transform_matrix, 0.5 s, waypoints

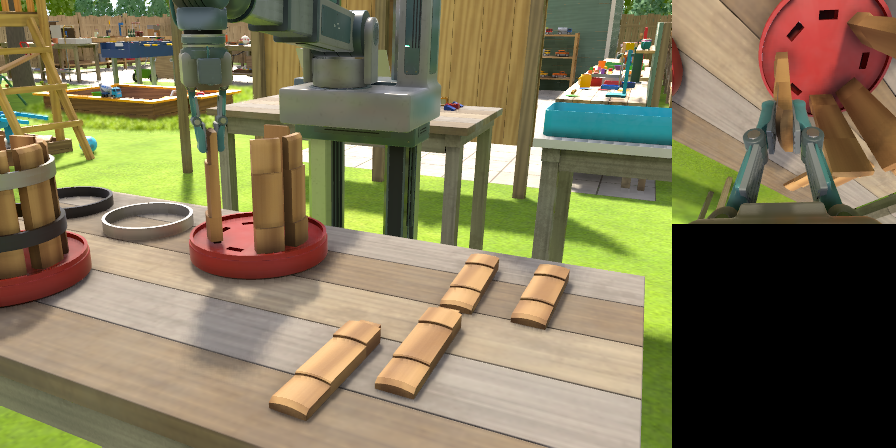R 739 87 196, 0 0 -100, -70 71 0, 13. Base. Camera 1505 651 372, -86 -39 -32, -42 91 0
matrix: -0.714 -0.700 0.000 0.739 -0.700 0.714 0.002 0.087 -0.001 0.001 -1.000 0.196; gripper: 0.013
base: 0.000 0.000 0.000

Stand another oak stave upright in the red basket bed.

matrix: -0.714 -0.700 0.000 0.739 -0.700 0.714 0.002 0.087 -0.001 0.001 -1.000 0.189; gripper: 0.029
